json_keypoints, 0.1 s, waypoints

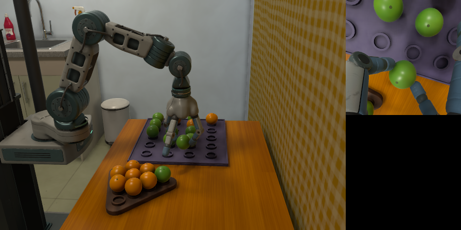R 571 -93 87, 2 3 -100, 90 -44 0, 43, tips 0 -32 157, 113 0 147, 0 30 157, -112 0 148. Base. Camera 650 -1096 580, -10 92 -37, 99 10 -3
{"arm": {"points": [569.2, -96.7, 206.9, 542.8, -79.5, 86.8, 599.8, -107.1, 87.1], "thumb": [0.0, -31.8, 156.7], "index": [112.6, 0.0, 147.4], "middle": [0.0, 30.4, 156.7], "ring": [-112.5, 0.0, 147.8]}, "base": [0.0, 0.0, 0.000]}

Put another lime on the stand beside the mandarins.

{"arm": {"points": [522.0, -168.9, 226.3, 505.8, -147.0, 106.9, 549.1, -168.8, 106.9], "thumb": [0.0, -27.3, 155.4], "index": [104.4, 0.0, 153.2], "middle": [0.0, 23.3, 154.6], "ring": [-104.3, 0.0, 152.8]}}
